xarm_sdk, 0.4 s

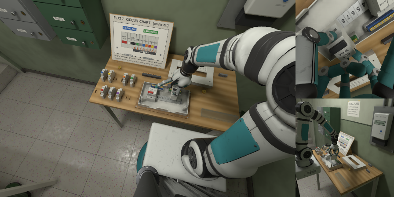R 410 126 136, 0 10 -99, 100 0 0, 38, tips 0 -37 147, 111 -36 130, 12 19 147, -12 18 147, 20 7 93. Base. Camera 2 201 760, 43 10 -90, 23 -97 0
arm.set_servo_cartesian([410.4, 126.0, 135.7, 179.8, -5.9, 89.9])
arm.set_gripper_position(206)
arm.move_thumb(0.0, -37.2, 147.4)
arm.move_index(111.0, -36.0, 129.7)
arm.move_middle(12.1, 18.6, 146.9)
arm.move_ring(-12.2, 18.5, 147.4)
arm.move_little(19.7, 6.6, 93.4)
base.move(0.0, 0.0, 0.0)

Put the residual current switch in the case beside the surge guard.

arm.set_servo_cartesian([396.7, 199.1, 125.1, 179.9, -6.6, 89.9])
arm.set_gripper_position(125)
arm.move_thumb(0.0, -21.8, 142.3)
arm.move_index(110.9, -35.8, 129.8)
arm.move_middle(8.2, 8.6, 142.3)
arm.move_ring(-8.3, 8.5, 142.6)
arm.move_little(19.5, 6.6, 93.2)
base.move(0.1, 0.0, 0.0)
